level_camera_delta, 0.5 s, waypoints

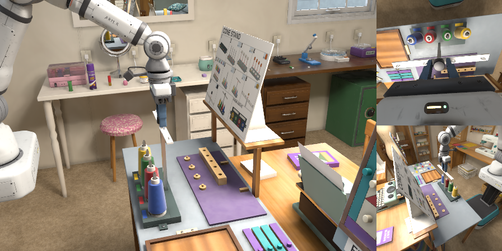R -93 404 1006, -1 100 0, -23 0 97, 34. Camera 671, -1 39 92, 100 3 0

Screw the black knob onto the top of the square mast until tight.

R500496500501454500500
